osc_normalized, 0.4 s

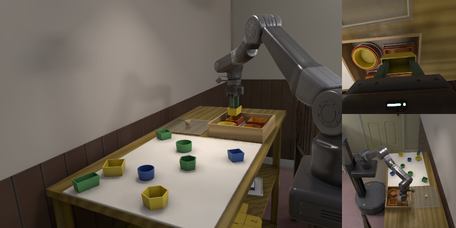R 544 -513 922, 0 0 -100, 2 -100 0, 57. Base. Camera 70 786 1243, 54 -81 -24, -84 -54 -6

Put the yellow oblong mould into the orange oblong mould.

[0.001, 0.000, -0.057, 0.000, 0.000, 0.000, -0.07, 0.000, 0.000, 0.000]
